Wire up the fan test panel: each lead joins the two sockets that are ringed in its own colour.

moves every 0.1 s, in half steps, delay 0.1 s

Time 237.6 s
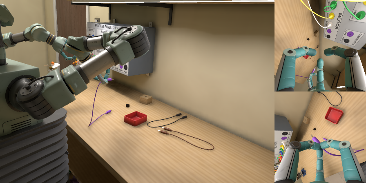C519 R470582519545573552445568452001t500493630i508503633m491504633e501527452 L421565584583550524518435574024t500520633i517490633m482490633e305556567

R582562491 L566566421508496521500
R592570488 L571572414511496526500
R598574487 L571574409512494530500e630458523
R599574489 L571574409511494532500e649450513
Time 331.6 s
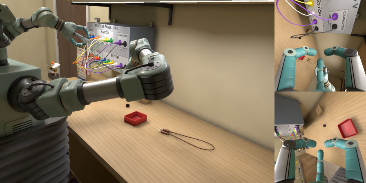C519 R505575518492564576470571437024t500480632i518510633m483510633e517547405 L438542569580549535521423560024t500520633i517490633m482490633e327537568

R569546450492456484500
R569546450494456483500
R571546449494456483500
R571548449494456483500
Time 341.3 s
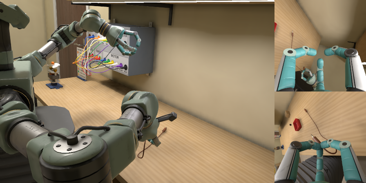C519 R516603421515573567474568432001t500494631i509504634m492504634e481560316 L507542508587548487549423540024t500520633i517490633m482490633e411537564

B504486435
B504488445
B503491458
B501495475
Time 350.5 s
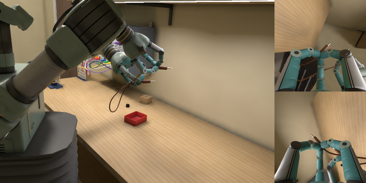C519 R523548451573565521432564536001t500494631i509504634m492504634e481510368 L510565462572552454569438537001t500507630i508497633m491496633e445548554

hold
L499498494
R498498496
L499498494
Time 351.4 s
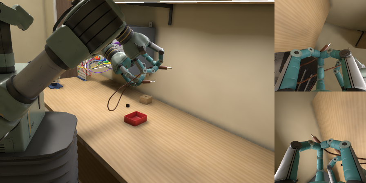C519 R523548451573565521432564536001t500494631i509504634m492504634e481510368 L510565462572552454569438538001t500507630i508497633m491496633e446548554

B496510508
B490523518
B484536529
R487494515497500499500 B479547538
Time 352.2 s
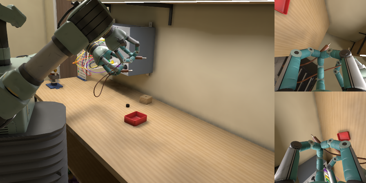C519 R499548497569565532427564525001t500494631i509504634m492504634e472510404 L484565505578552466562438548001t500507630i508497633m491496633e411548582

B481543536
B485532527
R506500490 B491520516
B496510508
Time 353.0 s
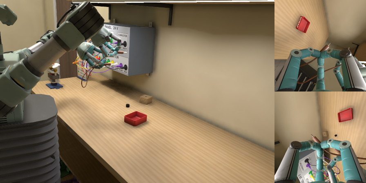C519 R479548528563566541424563516001t500494631i509504634m492504634e461510436 L463566534582553477556438555001t500507630i508497633m491496633e376548605

B491555540
B490559544
B490559544
B491556542
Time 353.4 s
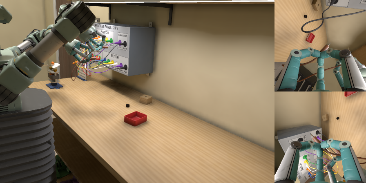C519 R455548563559565548424564506001t500494631i509504634m492504634e451510465 L438565567584552486548438562001t500507630i508497633m491496633e347548623

B492550538
B493541531
B495530522
B498516513
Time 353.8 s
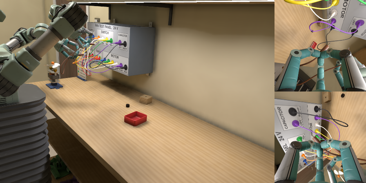C519 R434548588554565553423564498001t500494631i509504634m492504634e439510492 L417565591585552494542438566001t500507630i508497633m491496633e319548638

B500508507
B502511509
B503524518
B504538529
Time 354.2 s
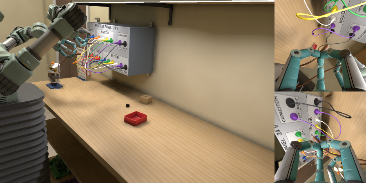C519 R431548592551565556423563497001t500494631i509504634m492504634e436510499 L413565594585552497540438567001t500507630i508497633m491496633e312548642

B505550537
B505557542
B505560545
B505559545
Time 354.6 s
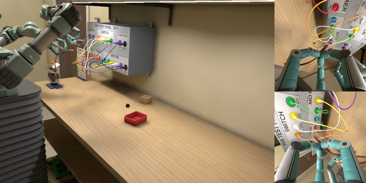C519 R406548622546566560424564488001t500494631i509504634m492504634e424510526 L389566623585552506532438572001t500507630i508497633m491496633e286549655

B505555542
B505548536
B504538529
B503526520
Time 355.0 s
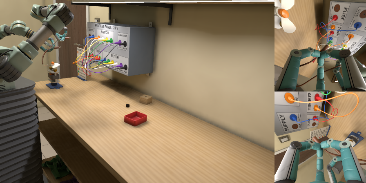C519 R380548647539565565426564479001t500494631i509504634m492504634e409510555 L363565646584552516524438575001t500507630i508497633m491496633e257548667

B501513510
hold
hold
hold
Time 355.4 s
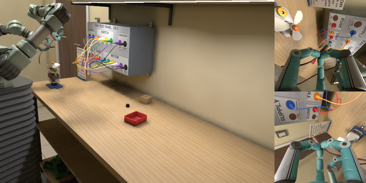C519 R374548652537565566426564478001t500494631i509504634m492504634e403510563 L357565650584552518522438575001t500507630i508497633m491496633e247548670

hold
hold
hold
hold
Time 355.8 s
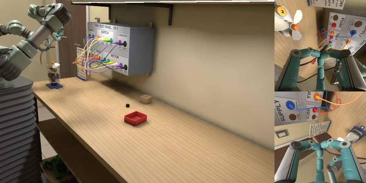C519 R374548652537565566427564477001t500494631i509504634m492504634e403510563 L357565650584552518522438575001t500507630i508497633m491496633e247548670

hold
R502498495
hold
hold
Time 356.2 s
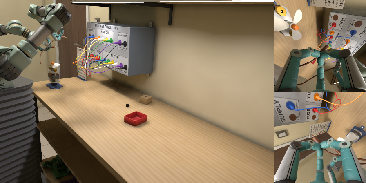C519 R374548652537565566426564478001t500494631i509504634m492504634e403510563 L357565650584552518522438575001t500507630i508497633m491496633e247548670

hold
hold
hold
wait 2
R509496513 L512488507
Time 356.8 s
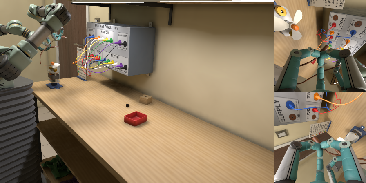C519 R374548652537565566426564478001t500494631i509504634m492504634e403510564 L357565650584552518522438575001t500507630i508497633m491496633e247548670

R520496532 L529480519498502501500
R539496557 L550492533497502504500
R554498574 L562518541496504504500
R569496582501500502500 L564556544496506506500
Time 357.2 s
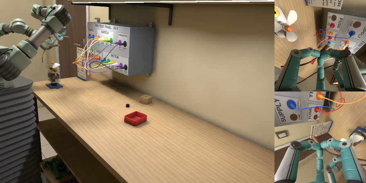C519 R378548658537566566426564477001t500494631i509504634m492504634e403512566 L362564654583553517523439576001t500507630i508497633m491496633e250548670

R582496584 L562580543495508507500
R589496581 L566584548495508507500e550548515
R590496574 L577570556495508507500e562540512
R578496559 L588548566496506504500e575528507
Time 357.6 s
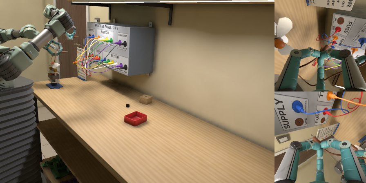C519 R392548673536566566426563477001t500494631i509504634m492504634e404518572 L373577662581557511529443576001t500507630i508497633m491496633e258555673

R565498546 L595530571497504504500
R546498531 L596516573499502503500
R530496521 L594506572
R516496510 L579500561500500500500
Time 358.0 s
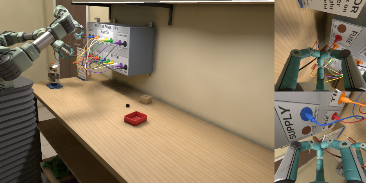C519 R403548681536566566426563477001t500494631i509504634m492504634e404523576 L390583674580559508533445577001t500507630i508497633m491496633e271558674

L564498549
L545496533
L531496522
L517496512
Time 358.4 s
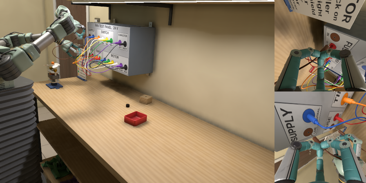C519 R404548683536566566426563478001t500494631i509504634m492504634e404524577 L400583683580559507533445577001t500507630i508497633m491496633e283560672

hold
hold
hold
hold
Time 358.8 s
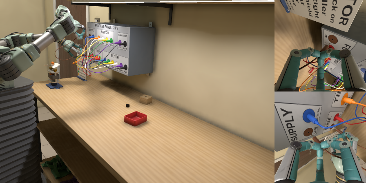C519 R404548682536566566426563478001t500494631i509504634m492504634e404524577 L402583684580559508533445577001t500507630i508497633m491496633e286560672

hold
hold
R500496496 L498496496
hold
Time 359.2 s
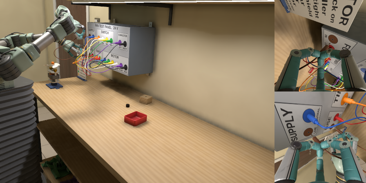C519 R404548682536566566426563478001t500494631i509504634m492504634e404524577 L402583684580559508533445577001t500507630i508497633m491496633e285560672

hold
R505496502501500497500 L503496505
R511496508503502496500 L507496514
R514498511 L510496515
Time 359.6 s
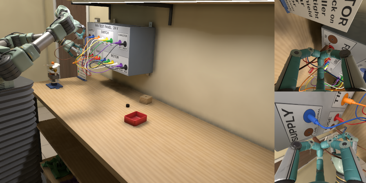C519 R404547683537565566426564478001t500494631i509504634m492504634e404524577 L402582685580559508533445577001t500507630i508497633m491496633e285560672

R513498509 L510498511
R509500509502500499500 L511498504
R507500510 L510498497
R509498509 L511498495
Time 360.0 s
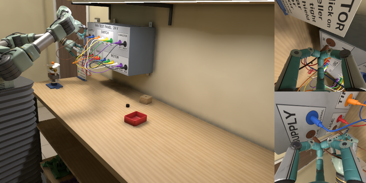C519 R407548685538564567427565479001t500494631i509504634m492504634e403525579 L404583687580559508533445577001t500507630i508497633m491496633e288560671

R512496505 L509500496
L508500498
L506500499
L506498504
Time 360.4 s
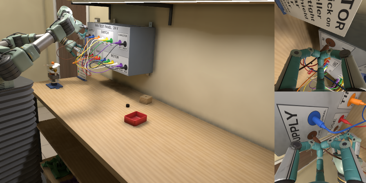C519 R408547686538564567427565479001t500494631i509504634m492504634e402526580 L405583687580559508533445577001t500507630i508497633m491496633e289560671

L504496504
L503496505
hold
L503496501
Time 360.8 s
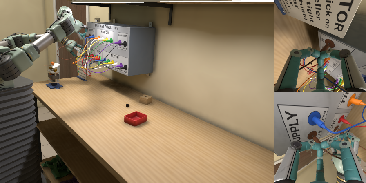C519 R408547686538564567427565479001t500494631i509504634m492504634e402526580 L406583688580559508533445577001t500507630i508496633m491496633e290561671

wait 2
R508500503 L508498503
R514500506 L514498506
R520500508 L519500511
R523500511 L521500514
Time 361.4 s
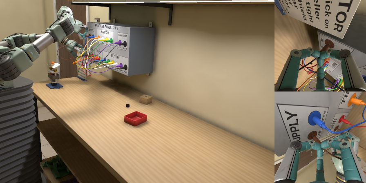C519 R408547687538564567427565479001t500494631i509504634m492504634e402526581 L406583688580559508533445577001t500507630i508496633m491496633e291561670

R522500509 L518500513
R525500510 L520498517
R528502511 L522500518
R529502513 L522500518
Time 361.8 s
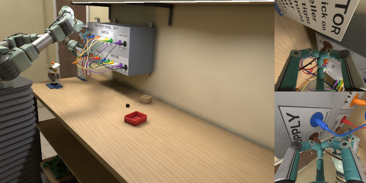C519 R410547688537564567427565479001t500495630i509505634m492505634e401528582 L408583690580559507533445577001t500505629i508494633m491495633e294561669

hold
Rt500506496i484491488m516491487
hold
hold
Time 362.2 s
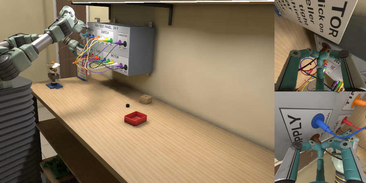C519 R411547689537564567427565479001t500496630i510506633m492506634e401528583 L409583691580559507533446577001t500504629i508493633m491494633e296561669

hold
R514502502t500503497i487492489m513491489 L509502505t500498498i488509490m512508490
R508502498t500495500i495497494m504497494 L504502500t500506501i497504495m504503495
R504502496t500486503i505502498m494502498 L502502499t500513504i506498499m495498499
Rt500485504i508504500m491504500 L499500498t500515505i509496501m492496501
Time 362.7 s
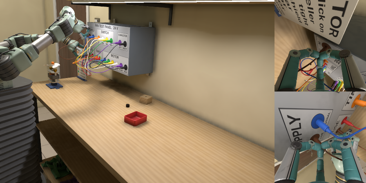C519 R411548689537564567427565479003t500494629i509506632m491506632e401528582 L409583691580559507533445577003t500507628i508494631m490494631e296561669

R501498493t500485504i509505501m491505501 Lt500515506i510495502m491496502
Rt500494501i505503501m493504501 Lt500506501i506497501m494496501
R496490488t500496501m498501500 L493490495t500505501i502499500m498499500
R495486485t500495501i503502500m497501500 L487484495t500507501i502499500m498499500
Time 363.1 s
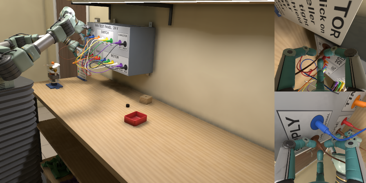C519 R411548689538564567427565479025t500480632i517510632m482511632e402528582 L409584691580559508533445577024t500519632i518490633m482490633e295561670

R488478477t500491500i507504500m494503500 L475478495t500513503i507496500m494497500
R480470465t500494500 L463472494t500512502
R466464450 L444468490t500504500
R449464438 L426466490t500498498i502499500
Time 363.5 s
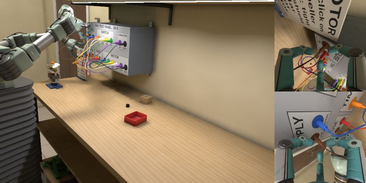C519 R409545685538564567427565479038t500472633i523513632m477513632e403525579 L405580691580559508533445577041t500532634i523486633m477487633e291560670

R431468427 L403470488m499499500
R416476421 L388476486
R407486416 L378486487t500499500
R403494416 L375492486
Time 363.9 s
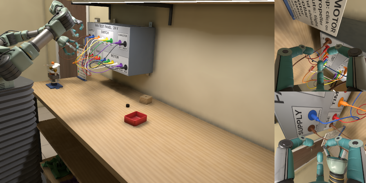C519 R398540673538563567427565480040t500472633i524514632m476514633e404518572 L389576689580559508533445577040t500529632i524486633m476486633e276558673

R401498417 L375496486e383504498
R405500420 L377498485
R414500429 L377500485
R429500442 L381500485
